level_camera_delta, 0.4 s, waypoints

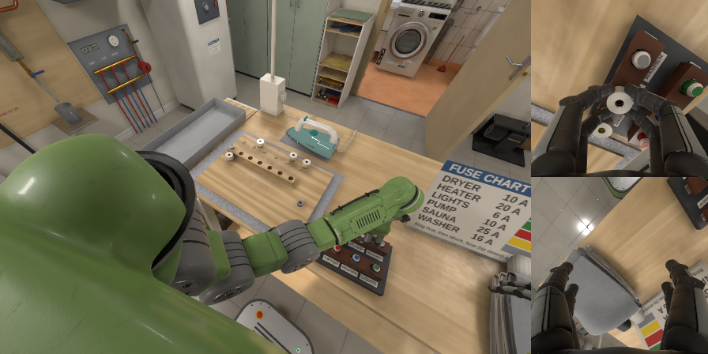R 590 564 23, 0 100 1, -29 -1 96, 126, tips 18 -74 147, 18 74 147, -18 74 147, -18 -74 147. L 343 703 284, 0 100 0, -5 0 -100, 12, tips 19 14 146, 18 -14 145, -18 -14 145, -18 13 145. Base. Head 37 53. Camera 768, 0 80 60, 100 0 0

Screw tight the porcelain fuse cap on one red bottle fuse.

R499500500r500500500 L500499500500500500498t499502500i500500499m500500499r500500499 B500500501 E496500
